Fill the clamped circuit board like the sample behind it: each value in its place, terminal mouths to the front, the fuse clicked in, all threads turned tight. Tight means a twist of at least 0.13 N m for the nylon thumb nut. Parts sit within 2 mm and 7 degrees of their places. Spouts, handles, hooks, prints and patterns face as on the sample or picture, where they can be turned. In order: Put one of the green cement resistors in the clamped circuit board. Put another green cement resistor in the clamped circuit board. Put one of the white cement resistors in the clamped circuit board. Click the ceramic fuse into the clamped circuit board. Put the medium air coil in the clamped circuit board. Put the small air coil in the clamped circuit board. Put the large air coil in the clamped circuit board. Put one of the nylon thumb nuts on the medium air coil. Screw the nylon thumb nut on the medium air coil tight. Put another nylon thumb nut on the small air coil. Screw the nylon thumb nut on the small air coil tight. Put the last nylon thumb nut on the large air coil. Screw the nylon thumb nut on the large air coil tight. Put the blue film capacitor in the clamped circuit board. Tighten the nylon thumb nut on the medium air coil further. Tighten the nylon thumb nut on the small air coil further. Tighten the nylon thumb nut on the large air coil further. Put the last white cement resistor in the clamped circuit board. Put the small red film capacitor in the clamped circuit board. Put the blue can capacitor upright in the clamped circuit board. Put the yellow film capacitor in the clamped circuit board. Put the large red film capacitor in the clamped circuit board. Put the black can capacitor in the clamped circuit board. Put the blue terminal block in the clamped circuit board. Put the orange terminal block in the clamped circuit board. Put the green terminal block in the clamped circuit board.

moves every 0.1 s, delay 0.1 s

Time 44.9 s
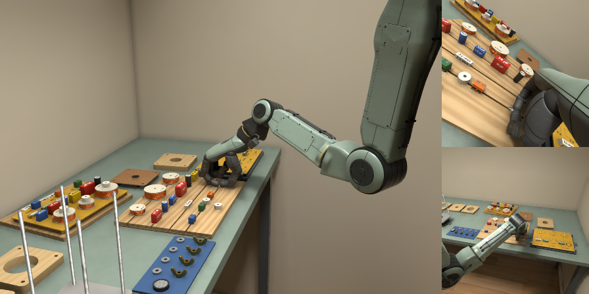C518 R499623538495600502406495533000t522545628i525565630m508552587r487549577e583581464

Rm500500496r500500497
Rm500500496r500500497
Rm500500496r500501497
hold
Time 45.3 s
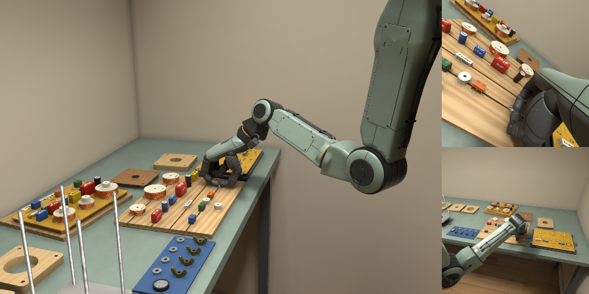C518 R499623538495600502406495533000t522545628i525565630m508552582r487549573e583581464

Rm500501497r500501498
hold
Rr500501498
R500496500
R500488500
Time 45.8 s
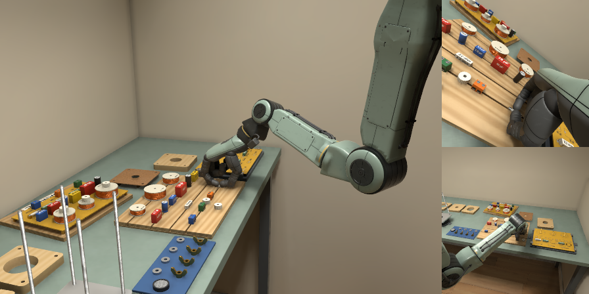C518 R499622538495600502406495533000t522545628i525565630m508553578r487551569e583581464

R501476502
R502465505500499500500
R505466517
R511478535
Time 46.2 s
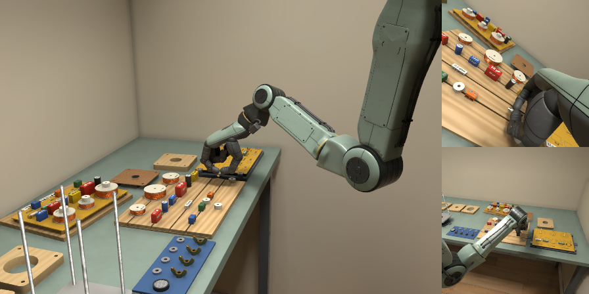C518 R500609542495600502405494532000t522545628i525565630m508553578r487551569e580580468

R515490547
R517496550
R517498551500499500500
R517500550
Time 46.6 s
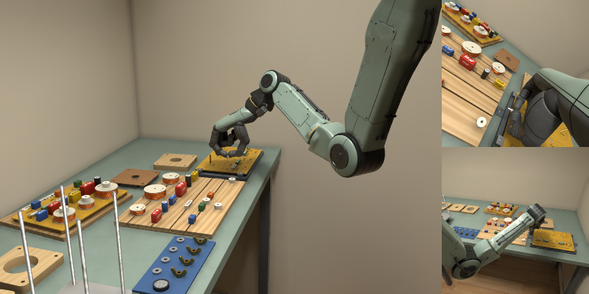C518 R508606563495600501405495531000t522545628i525565630m508553578r487551569e576577484

R517500550
R517499551
R517499551501499500500
R517500550
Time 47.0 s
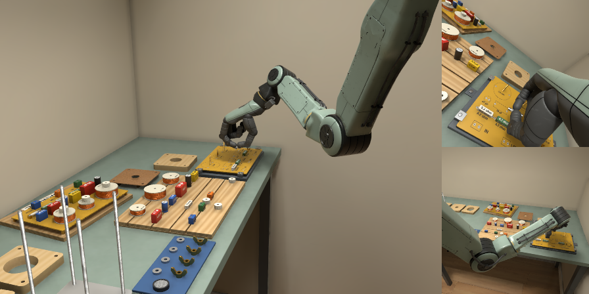C518 R515606586495600501405495530000t522545628i525565630m508553578r487551569e574569501

R517500549
R516499549
R515505544501500499500
R512515535
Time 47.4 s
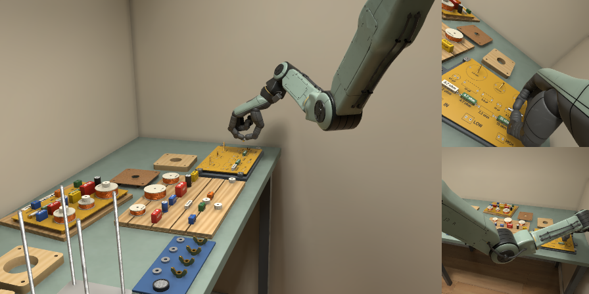C518 R522607607495600501405495529000t522545628i525565630m508553578r487551569e575558519

R508521524501499500500
R503521512
R500517503
R499509499
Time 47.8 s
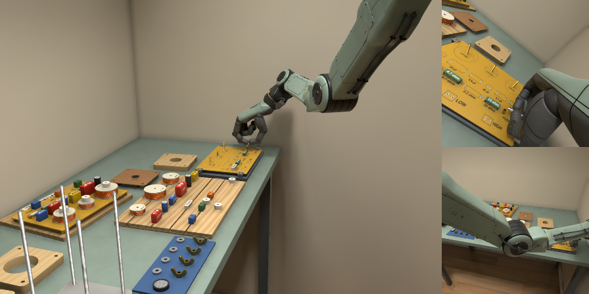C518 R525616614495600501404495528000t522545628i525565630m508553578r487551569e575552526

hold
hold
hold
R499501500t500504499i501495498
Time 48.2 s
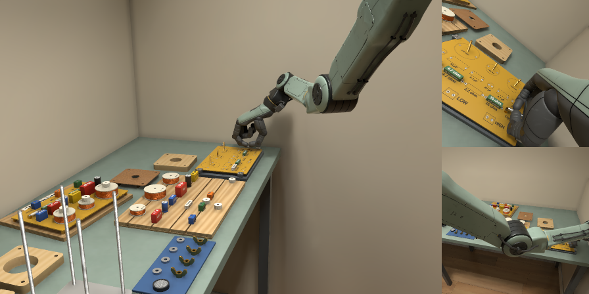C518 R525617614495600502404495529000t522545628i525565630m508553578r487551569e575552526

R499502500t501507497i502492496r500500501
R499503499t501510495i502490494m500500499r500501500
R500503499r500501499
R500504500t501511495i502489494m500500498
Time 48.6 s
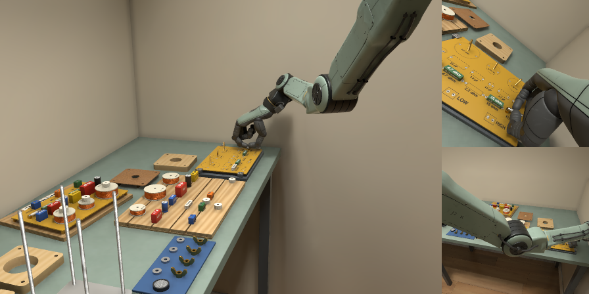C518 R524618614495600502404495529000t522546628i525564631m508553578r487551569e575552526

R500505500
R501507500m500501499r500500499
R500509498
R500511497
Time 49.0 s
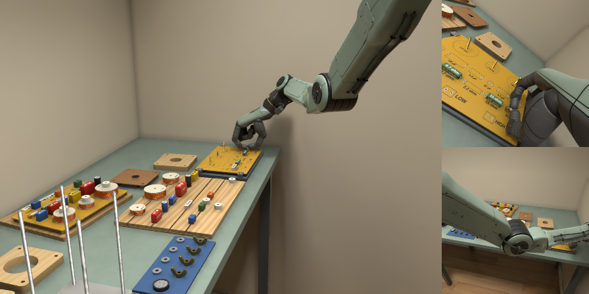C518 R524619615495600502405494529000t524546629i532564631m508554576r487552568e575552526

R500512496
R500513496
R501514496
Ri496491495
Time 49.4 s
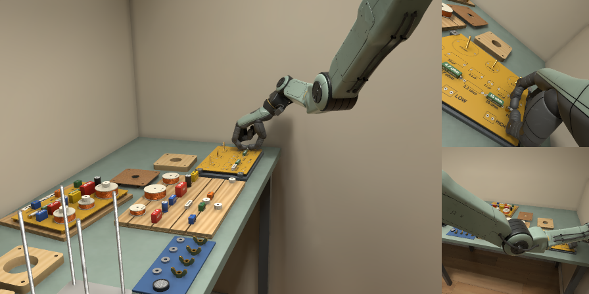C518 R524619615494600502405494529000t524545628i531563630m508554576r487552567e575551527

hold
hold
Rt501509496i498492496
R500511498t501506498i498494498m500499501r500500501
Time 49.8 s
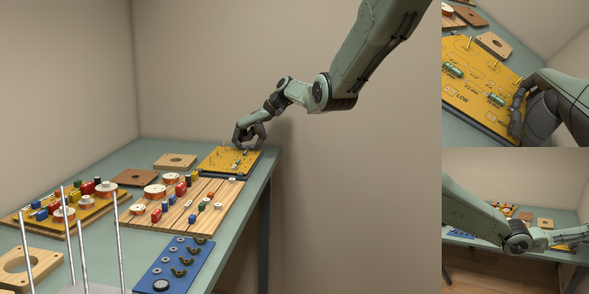C518 R524620614494600502405494529000t522546627i528564630m508554576r487552567e575551527

R500508498t501503499i498497499m500499503r500499502
R501504499m500499504r500499504
R501500499m500499504r500499504
R501497499i500496499r500499503
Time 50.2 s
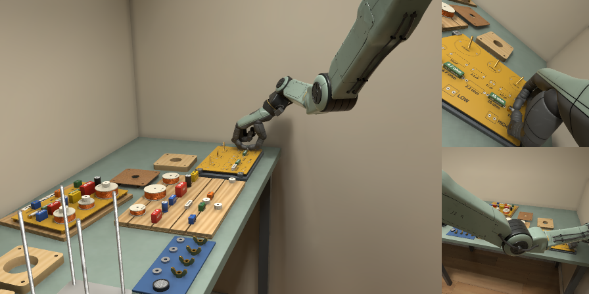C518 R524620614495600502404495529000t521545628i525564630m508553580r487550571e575552526

R501497499t501505499m500500501r500500501
Rt501505498i501494497m500501499r500500499
Rt501506497m500501498r500501498
R500498500i502492496m500501497r500501497
Rt501504498i501494497m500500498
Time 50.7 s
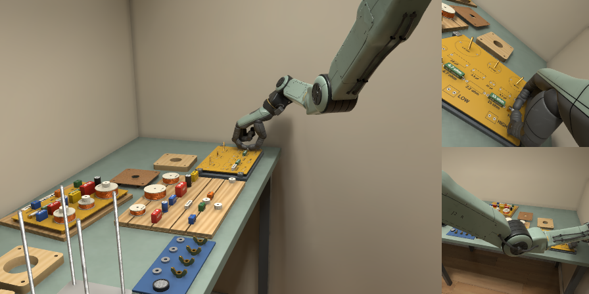C518 R524619614495600502404495529000t522546629i525565631m508553579r487551571e575552526

Rt500502499i500498499m500500501r500500501
Rt499500500i500501500r500499502
Rt500499500i500501500
Ri500502500
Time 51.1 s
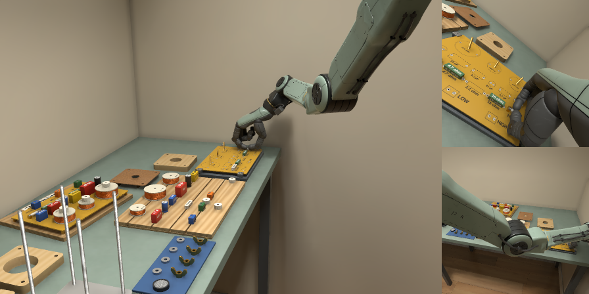C518 R524619614495600502404495529000t522545629i525565631m508554580r487550571e575552526

Rt500498500
Rt500496500i499505500m500500502r500499503
Rt500495499i499506499m500499506r500499505
Rt500497500m500500503r500499506
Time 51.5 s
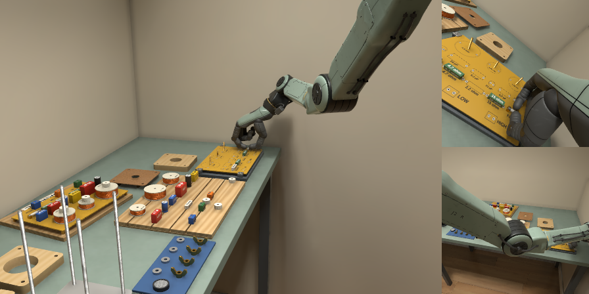C518 R524619614495600502404495529001t522541629i524570631m508553582r487549574e575552526

Rm500498505r500499505
Rt501500500m500499504
Rm500499504r500500502
hold
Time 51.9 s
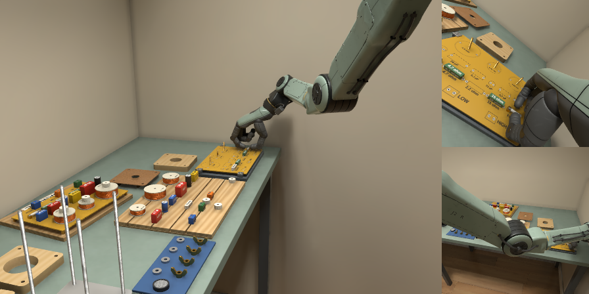C518 R524619614495600502404495529003t522540629i524573631m508552587r487548579e575552526

Rm500501502
hold
R500498500
R500490500
R500481500
R500473500
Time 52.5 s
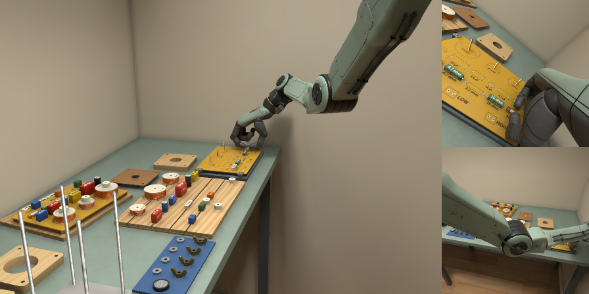C518 R524616614495600502404495529003t523540628i524573631m508552590r487549580e575553525

R500471499
R500482499
R500495500
hold
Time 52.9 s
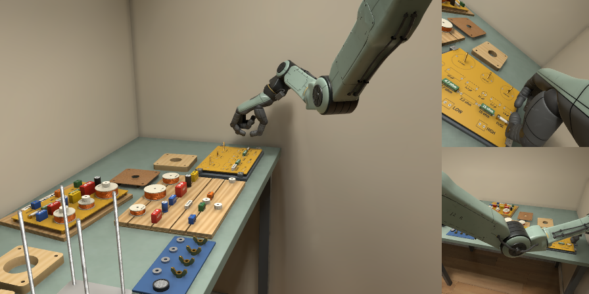C518 R524606614495600502404495529003t523540628i524573631m508552590r487549580e575553525

hold
hold
Rt500496505i499505507
Rt500482516i496521517
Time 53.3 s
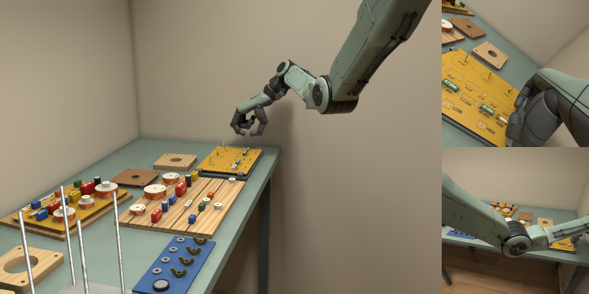C518 R524607614495600502404495529003t523540629i524573631m508552590r487549580e575553525

Rt501464520i496540518
Rt499457514i497540510
Rt498468504i500529500
Rt497483498
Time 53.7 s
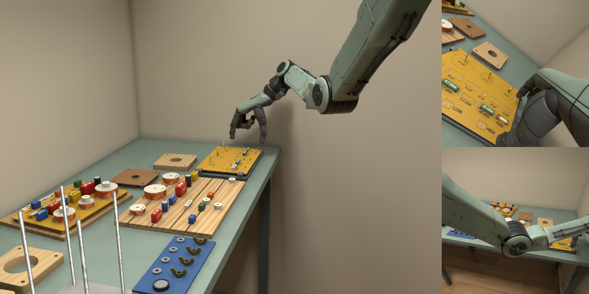C518 R524607614495600502404495529073t522494650i519621650m508553590r487549580e575553525

Rt498493498
hold
hold
R496494496500504500500t500506501i500497500
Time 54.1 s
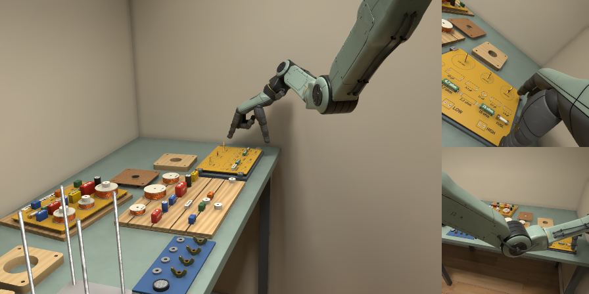C518 R524607614495600502404495529080t520487648i520622649m508553590r487549580e575553525

R492489491500508499500t500510501i500494500
R484492482499509499500t500512501i500492500
R476495474499509500500t500511500i500492499
R469498468500509500500t499510500i499492500
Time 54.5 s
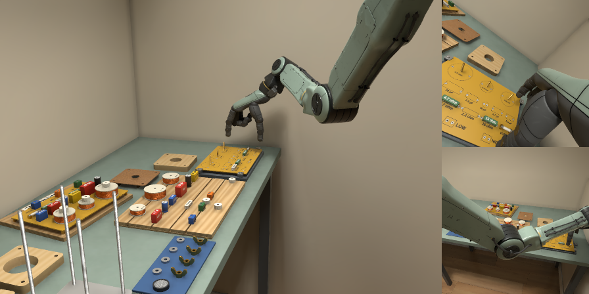C518 R519603608496600501408496539064t520499649i520613650m508553590r487549580e573558519

R467500464500509499500t499510500i499491500
R466501463499509499500t500511500i500490500
R466500463499509499500t500510500i500490500
R466500463500508500500t500502500i500497500
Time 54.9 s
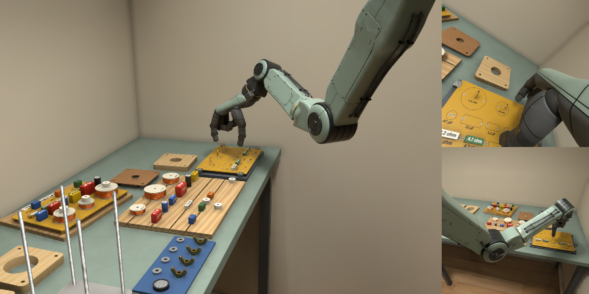C518 R503603590498600501416497554043t519513649i519599650m508553590r487549580e567568502

R466500463500508500500t501516498i502483498m500500497r500500498
R466500463499509500500t500500499i500498500m499500500r500499500
R466500464499509499500t500501500i500499500m500500501r500500501
R466501464499508499500r500500501
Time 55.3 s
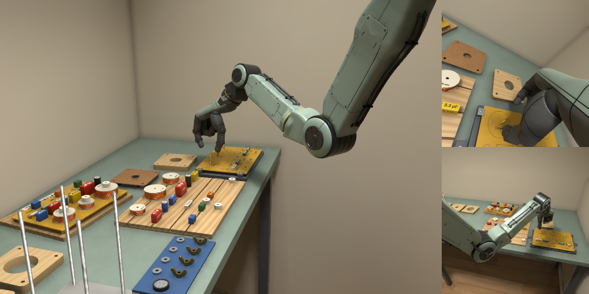C518 R488603574499600501424498565035t520518648i520593650m508552589r487548579e563571491

R466501463499508500500
R466500463500509500500
R466499464500509500500
R469501467499509500500
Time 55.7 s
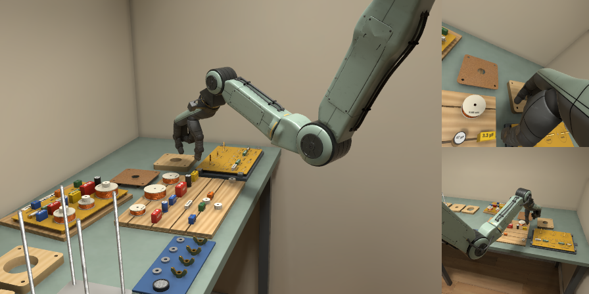C518 R474603560499600501432498573036t519517649i520594650m508553590r487548580e559572485

R473503471499509499500
R480506479499508499500
R488507488500508500500
R495505495500505500500
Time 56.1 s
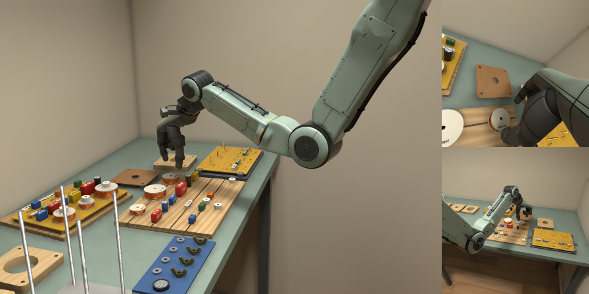C518 R464605548500600500443500582036t519517649i520594650m508553590r487548580e554572480

hold
hold
hold
R500505500
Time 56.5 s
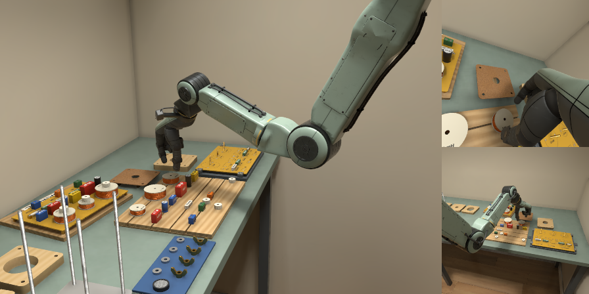C518 R463606548500600500445500584036t519517649i520594650m508553590r487548580e553572480

R500510500
R501514500
R501515500
R500515499
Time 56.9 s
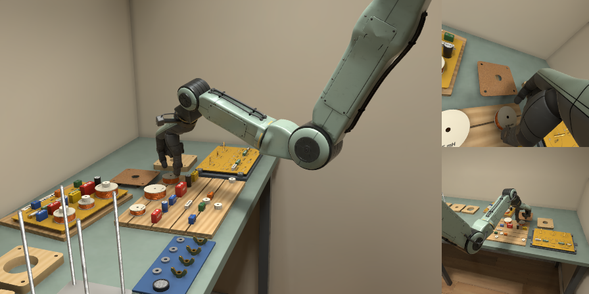C518 R463611548500600500445500583036t519517649i520594650m508553590r487548580e554572479

R500514499
R500511500
R500507500
hold
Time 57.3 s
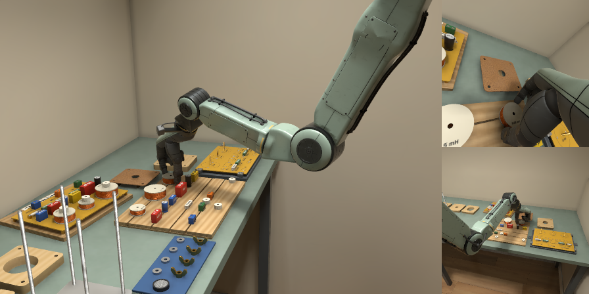C518 R463616548500600500445500583036t519517649i520594650m508553590r487548580e555573478

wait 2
Rt500505500i500497500
Rt500507500i500495500
hold
Rt500504500i500495500
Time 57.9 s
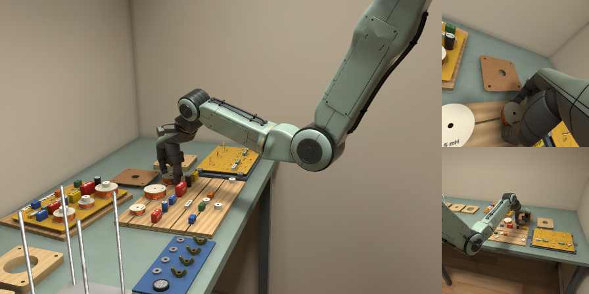C518 R463616548500600500445500583029t519523649i520590650m508553590r487548580e555573478

Rt500504500i500495500
Rt500501500i500498500
Rt500505499i500495499m500500498r500500498
Rt501509498i501491498m500499496r500500496
Rt501510498
Rt501511498i501490498m500500496r500500496
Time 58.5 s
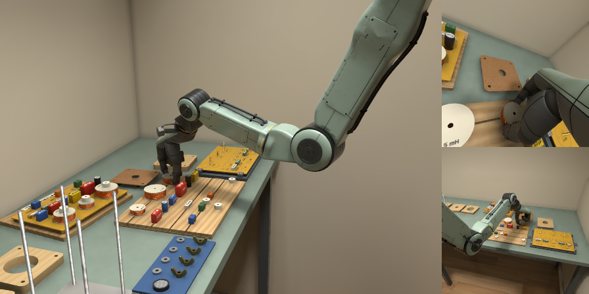C518 R463616548500600500445500583026t519524649i520588650m508552587r487549577e555573478

Rm500500496r500500497
Rm500500496r500500497
Rm500500496r500501497
hold
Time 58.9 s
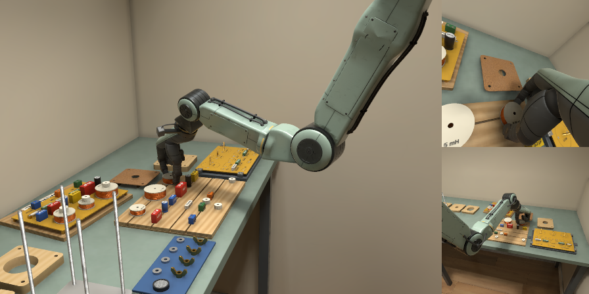C518 R463616548500600500445500583025t519525648i520587650m508552583r487549573e555573478

Rm500500496r500501497
R500496500
R500488500m500501497r500501497
R501477502
